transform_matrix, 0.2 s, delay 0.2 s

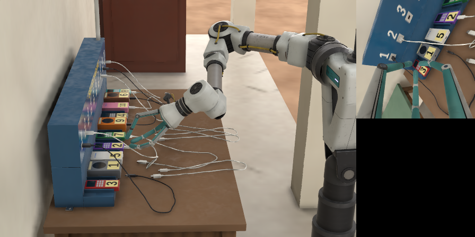R 666 -166 196, 79 -14 -60, -59 10 -80, 21, tips 0 -17 200, 14 8 200, -15 9 199. Base. Camera 651 1595 1052, -7 -91 -40, -100 8 0
matrix: -0.172 -0.590 0.789 0.666 -0.985 0.101 -0.140 -0.166 0.003 -0.801 -0.599 0.196; gripper: 0.021; thumb: 0.000 -0.017 0.200; index: 0.014 0.008 0.200; middle: -0.015 0.009 0.199
base: 0.000 0.000 0.000

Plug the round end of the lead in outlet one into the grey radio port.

matrix: -0.314 -0.569 0.760 0.607 -0.949 0.189 -0.251 -0.225 -0.001 -0.800 -0.600 0.128; gripper: 0.022; thumb: 0.000 -0.017 0.199; index: 0.015 0.009 0.200
